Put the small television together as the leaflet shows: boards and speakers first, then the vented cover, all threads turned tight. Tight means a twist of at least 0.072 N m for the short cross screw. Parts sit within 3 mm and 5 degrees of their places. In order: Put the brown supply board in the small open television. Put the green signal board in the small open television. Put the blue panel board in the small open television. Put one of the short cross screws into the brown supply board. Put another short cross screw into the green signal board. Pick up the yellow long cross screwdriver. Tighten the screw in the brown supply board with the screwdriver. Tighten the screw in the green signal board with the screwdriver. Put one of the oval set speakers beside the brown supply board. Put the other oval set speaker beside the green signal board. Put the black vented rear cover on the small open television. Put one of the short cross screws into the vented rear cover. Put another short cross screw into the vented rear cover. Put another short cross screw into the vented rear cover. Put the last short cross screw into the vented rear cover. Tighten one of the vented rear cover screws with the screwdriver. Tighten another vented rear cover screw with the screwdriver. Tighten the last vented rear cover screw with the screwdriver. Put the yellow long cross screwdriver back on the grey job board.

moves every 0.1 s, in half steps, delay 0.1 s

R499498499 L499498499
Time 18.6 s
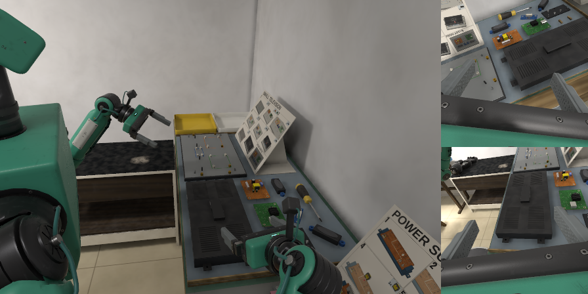C526 R516612378466535587593500536110e488640265 L448609492588547490473532409110e340655493

L504486501
L511466502499498501491
L537480502496494504500
L574520500492486509491
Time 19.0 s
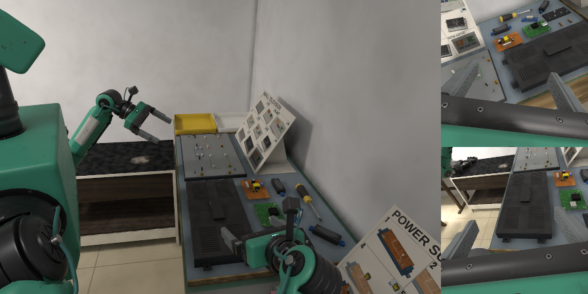C526 R516612378466535587593500536110e488640265 L450605493588547491473531409101e342653497

L603550501489482512500e565488539
L615560500489480512492e587502527
L617564500488480510500e602516511
L617564500488478510491e613524496
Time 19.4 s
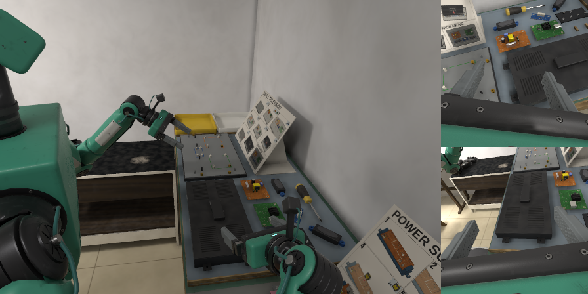C526 R516612378466535587593501536110e488640265 L472616493584554498483522404084e355649506

L617562500488478510500e620528483
L616562499488480513491e619528472
L616564499488480513500
L617564500489480512492
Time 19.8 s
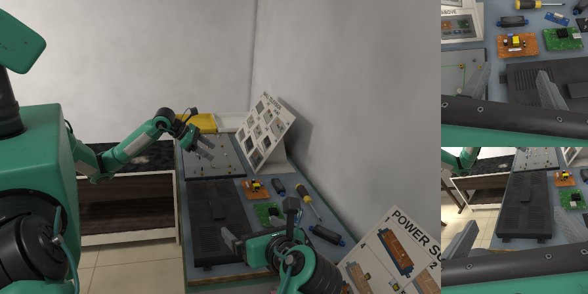C526 R516612378466535587593500536110e488640265 L496629494579561505497512401066e379654503

L617564500488478510500
L615562500488478510495
L602560499488482510500
L583558499492486509500
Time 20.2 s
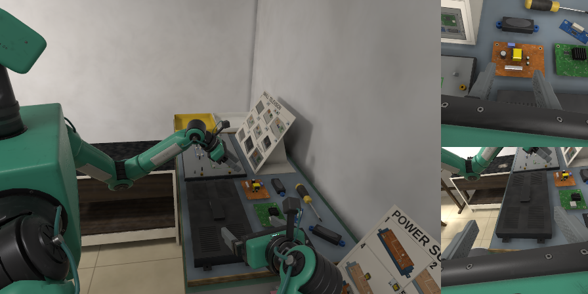C526 R516612378466535587593500536110e488640265 L521642495573568510511503401053e401656495

L551552498495490506500e543508466
L521544498
L501530499
L497512500
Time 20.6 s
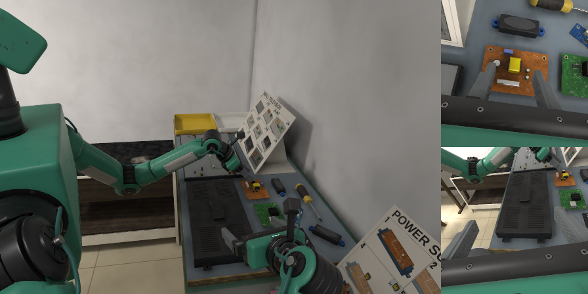C526 R516612378466535587593501536110e488640265 L530653495569571512517500401053e410657489

hold
hold
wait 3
L496496502
hold
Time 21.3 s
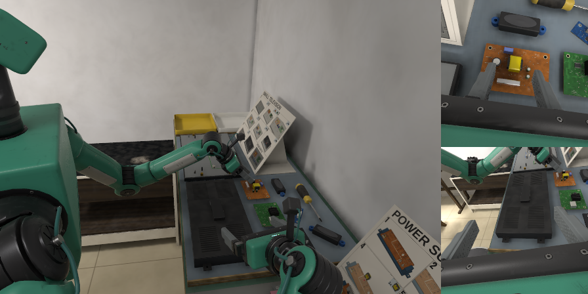C526 R516612378466535587593500536110e488640265 L530654495569571512517500401053e410658489

hold
L497502500
L496514502
L495530506501498499500
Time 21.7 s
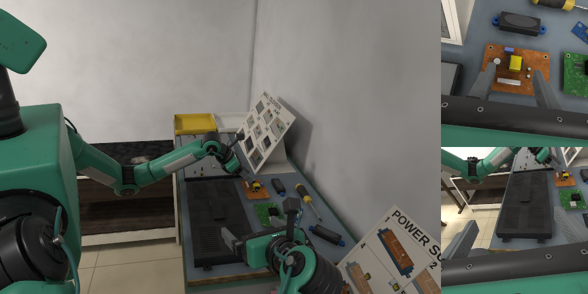C526 R516612378466535587593500536110e488640265 L530654495570571512517500401053e410658489

L495536506
L497532503
L499526501
L497524500
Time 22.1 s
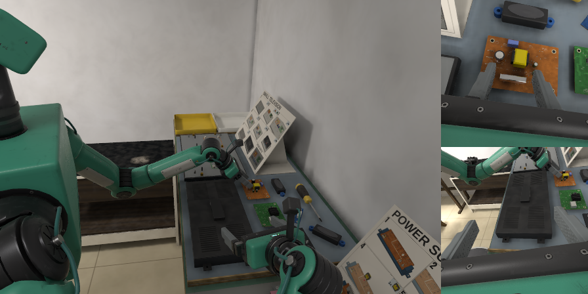C526 R516612378466535587593500536110e488640265 L530662496570570513518500402053e406660488

L496514499
hold
hold
L499498501500500500460
L499498501500500500460
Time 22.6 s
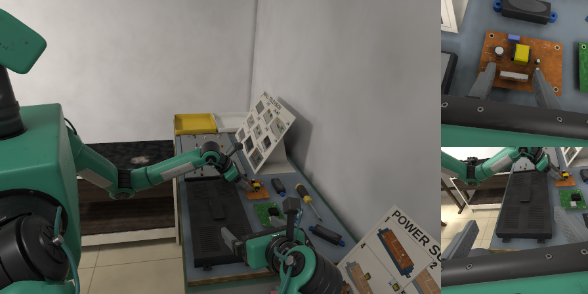C526 R516612378466535587593500536110e488640265 L529664496570570513518500402053e405661487

L497498500500500500460
L497498500500500500490
L499498499500500500490
L499498499500500500490
hold
L499498501
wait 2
L497498500
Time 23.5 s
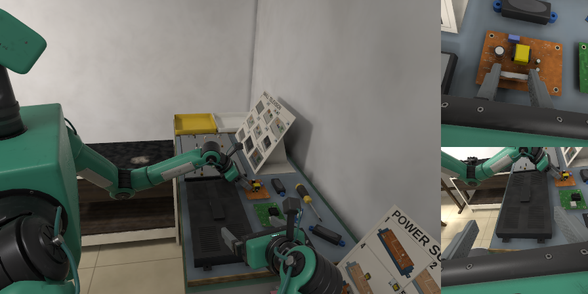C526 R516612378466535587593501536110e488640265 L529664496570571513518500402040e406661487

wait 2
L497472500
L497444503
L492414514
L484404532e522468529
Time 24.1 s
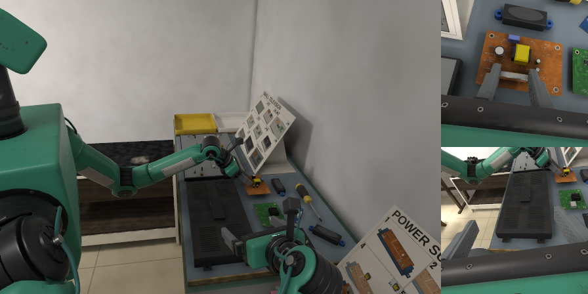C526 R516612378466535587593501536110e488640265 L529657497569571513518500402040e407659489

L467426570e497470538
L452462603499500499500e468476546
L445490624e448480550
L442498626e446478546
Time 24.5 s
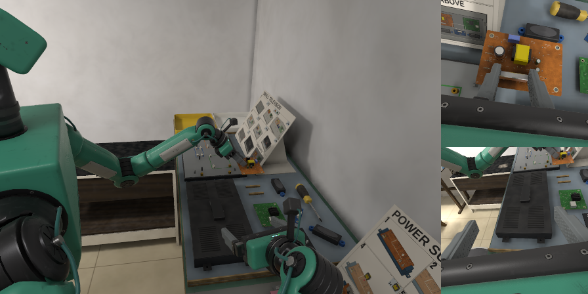C526 R516612378466535587593501536110e488640265 L521644516570571512518500402040e403652499

L443500625e450476541
L443498625e456474538
L443496622e462474535
L443496622e466472534
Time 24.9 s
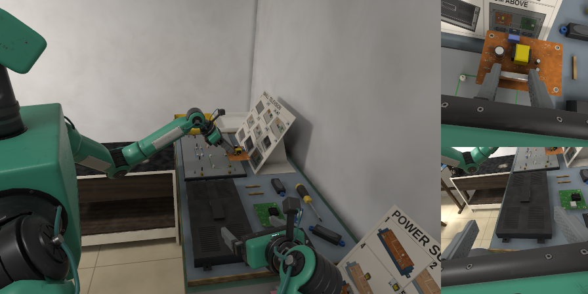C526 R516612378466535587593500536110e487640265 L511644539570571512517500402040e395648506

L443498622e473470532
L445498624e480466530
L445498624e487464529
L443496622e495462528
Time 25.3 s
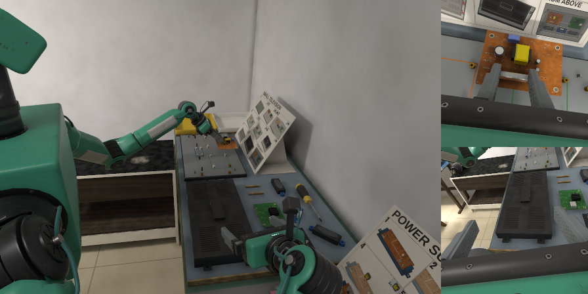C526 R516612378466535587593500536110e488640265 L500644565570571512517500401040e388642513

L443498619e502460527
L446498614e509456528
L456518591e513468518
L468534563
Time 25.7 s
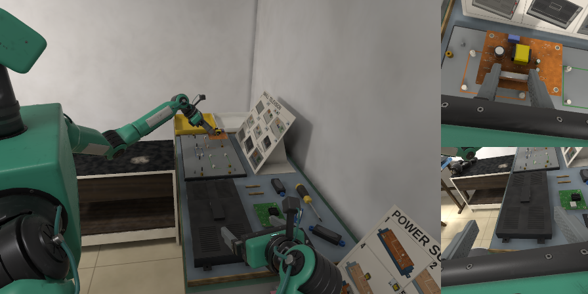C526 R516612378466535587593500536110e487640265 L489645589570571512517500401040e388634518

L484542532
L495534509
L500520497
hold
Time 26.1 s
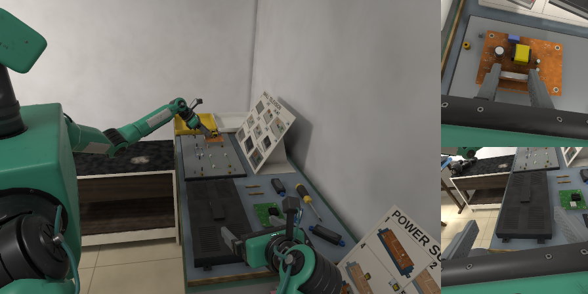C526 R516612378466535587593501536110e487640265 L486653596570571512517500402040e389632519

hold
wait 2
L498496496
L500496494
hold
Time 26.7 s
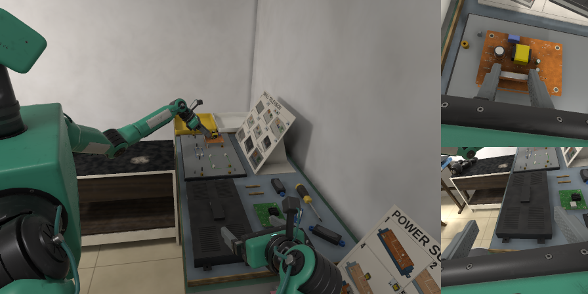C526 R516612378466535587593501536110e487640265 L486653596570571512517500402040e389633519

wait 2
L499498499
L497502500
L496506502
L496508502
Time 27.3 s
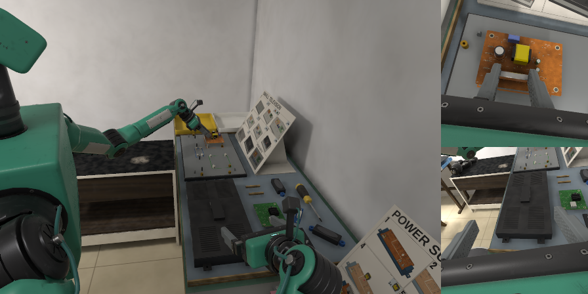C526 R516612378466535587593500536110e487640265 L486654596570571512517500402040e389633519

L496508502
L497508500
L499508499
L500508497
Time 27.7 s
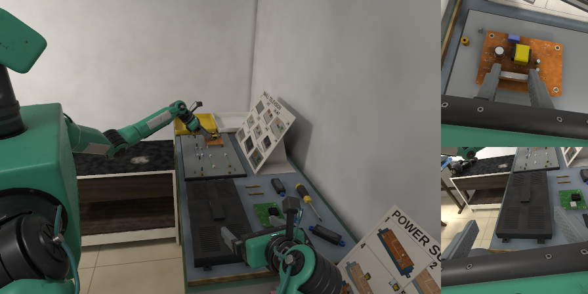C526 R516612378466535587593500536110e487640265 L486656596570571512517500402040e389633519

L497508497
L497508497
hold
hold
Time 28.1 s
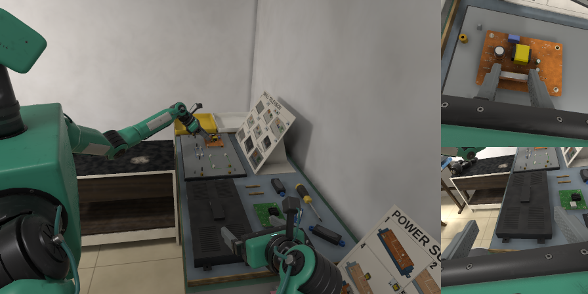C526 R516612378466535587593500536110e487640265 L486658596570570513517500402040e389634518

hold
hold
L499500499497500500510
L499500499497500500509
L499500499500500500500
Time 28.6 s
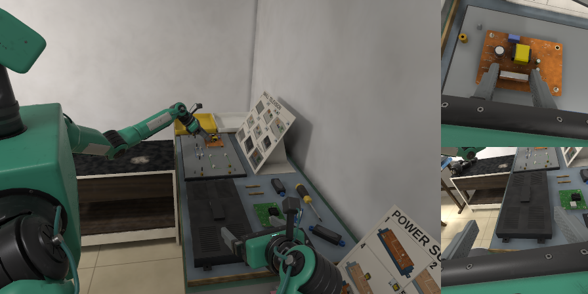C526 R516612378466535587593500536110e487640265 L486659596570571512517500402050e389634518

hold
L497492497
L500470497
L503448491
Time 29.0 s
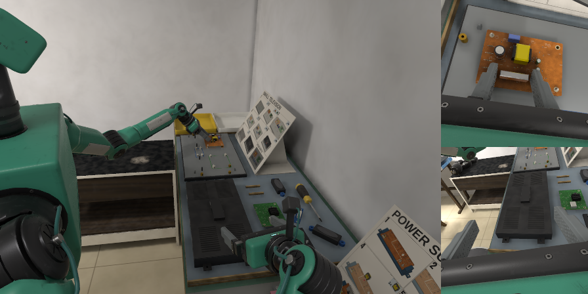C526 R516612378466535587593500536110e487640265 L486658596570571512517500402049e389634518

L514434464e501498501
L530434432e501512493
L544446404e500520489
L552456389499502499497e505524486
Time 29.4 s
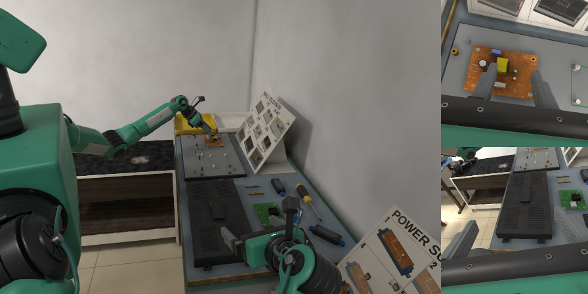C526 R516612378466535587593500536110e487640265 L490646587570571513518500402049e388634518

L556464382e515526481
L556466382e523522481
L555470379e529522478
L555476379e535520478
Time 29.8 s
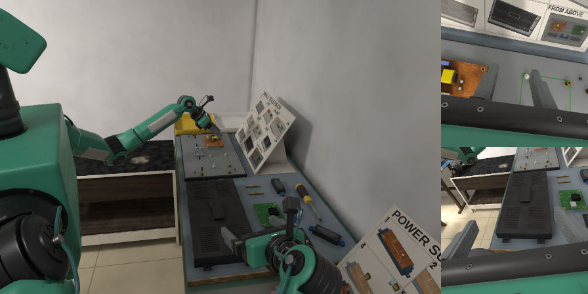C526 R516612378466535587593501536110e488640265 L501639563570570512517500401046e389639515

L555482379e540520475
L555486379e547520473
L554492378e551520469
L555496376499502501497e555520464
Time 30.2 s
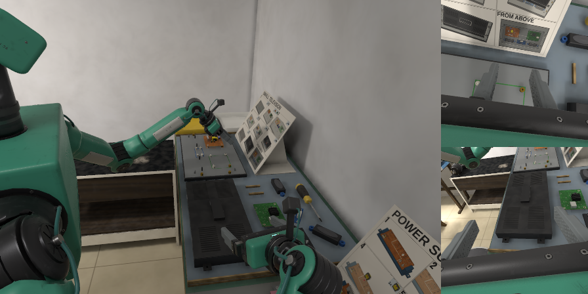C526 R516612378466535587593501536110e488640265 L513636538570570512517500401046e397643510

L557498378e560518460
L555500379e561516458
L555502379e559516454
L554506378e561516450
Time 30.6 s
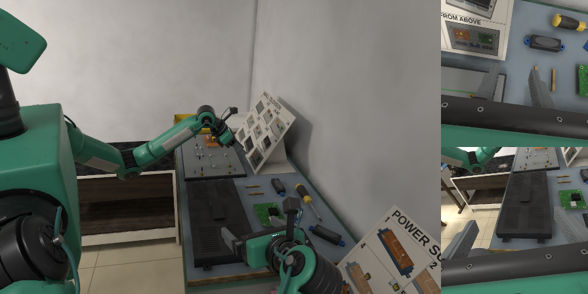C526 R516612378466535587593501536110e488640265 L525636513570571511517499401043e408647502

L554512378e560516444
L553516379e555510447
L553522382e547494467
L551528384500500500497e545478487
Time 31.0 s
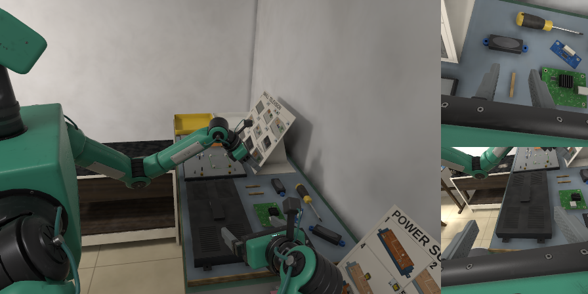C526 R516612378466535587593501536110e488640265 L537639487570571511517499401043e420650491

L550530388e545470496
L549532389e549468491
L542532405e545468493
L530536427e534470496
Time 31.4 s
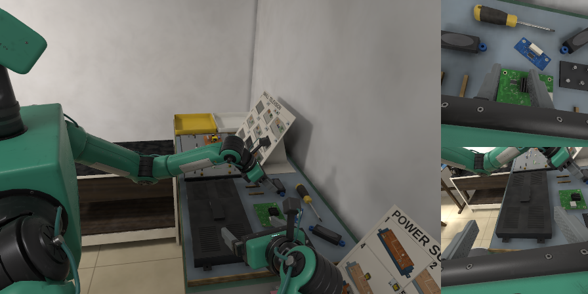C526 R516612378466535587593501536110e488640265 L548646464569571511517499401040e430645489

R496498502 L516536460e517486497
L504534487e500502497
L497522500
hold
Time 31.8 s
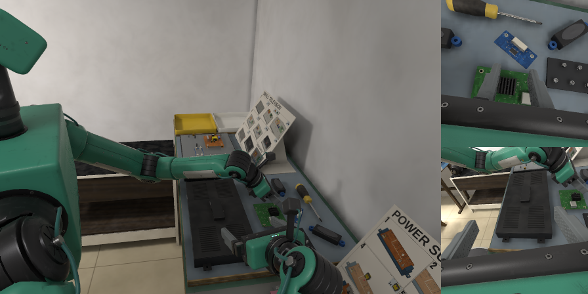C526 R516613378466535587593501536110e487640265 L552653456569571511517499401040e434642488

L497498503
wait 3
L497498503
L496498504
hold
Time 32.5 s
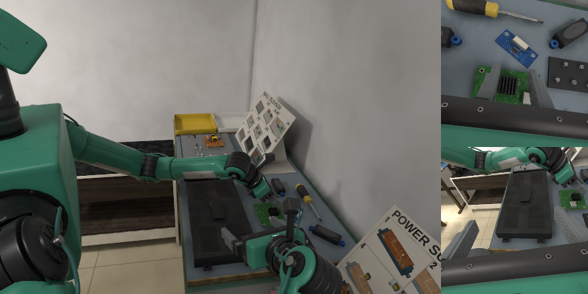C526 R516613378466535587593501536110e487640265 L552654456569571511517499401040e433642488

hold
hold
L496514502501500499500
L496530504504498498500
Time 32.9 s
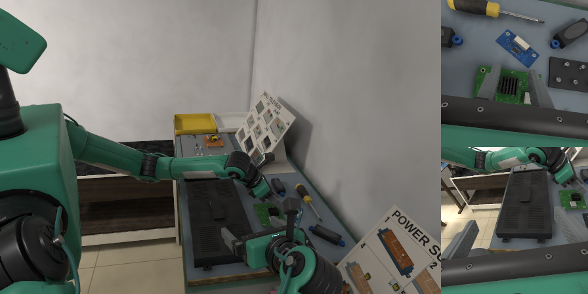C526 R516612378466535587593500536110e487640265 L552654457570571511517499401040e433642488

L496536504
L496532502
L496528502
L496522502
